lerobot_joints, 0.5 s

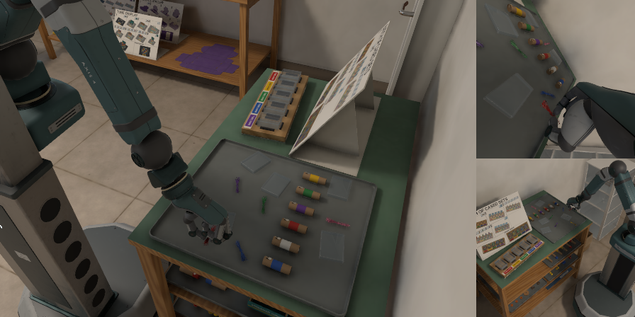R joints 103 40 113 -12 -21, -64 -545 41, -23 -2 -97, 7 -100 0, 1, tips 18 35 106, 18 57 108, 6 44 65. Torso joints 627. Base. Camera -452 -772 694, 68 28 -68, 38 -93 0
{"j1.pos": 103.0, "j2.pos": 40.1, "j3.pos": 113.0, "j4.pos": -12.1, "j5.pos": -21.3, "grip.pos": 1, "thumb_x.pos": 18.0, "thumb_y.pos": 34.5, "thumb_z.pos": 106.5, "index_x.pos": 18.5, "index_y.pos": 56.7, "index_z.pos": 107.8, "middle_x.pos": 6.5, "middle_y.pos": 43.7, "middle_z.pos": 65.4, "t1.pos": 627.0, "forward.pos": 0.0, "left.pos": 0.0, "turn_left.pos": 0.0}

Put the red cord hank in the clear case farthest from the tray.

{"j1.pos": 91.5, "j2.pos": 33.8, "j3.pos": 118.2, "j4.pos": -12.8, "j5.pos": -25.4, "grip.pos": 1, "thumb_x.pos": 18.2, "thumb_y.pos": 37.4, "thumb_z.pos": 105.3, "index_x.pos": 18.7, "index_y.pos": 54.5, "index_z.pos": 106.7, "middle_x.pos": 6.4, "middle_y.pos": 43.7, "middle_z.pos": 66.2, "t1.pos": 627.0, "forward.pos": 0.0, "left.pos": 0.0, "turn_left.pos": 0.0}
